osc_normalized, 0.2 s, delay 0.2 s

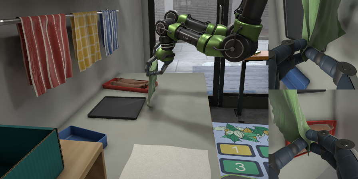R 610 -150 241, 66 12 -74, 73 13 67, 0, tips 0 -17 144, 12 -3 145, -12 0 145. L 553 76 200, 58 11 -81, -80 -14 -59, 0, tips 0 -4 143, 12 -17 146, -12 -16 146. Base. Camera 161 1120 515, 40 -85 -33, -91 -40 -6

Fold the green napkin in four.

[0.000, 0.000, 0.000, 0.000, 0.000, 0.000, 1.00, 0.000, 0.000, 0.000, 0.000, 0.000, 0.000, 0.000, 0.000, 0.000, 0.000, 0.001, 0.002, 0.000, 0.000, 0.000, 1.00, 0.000, 0.000, 0.000, 0.000, 0.000, 0.000, 0.000, 0.000, 0.000, 0.000, 0.000, 0.000]
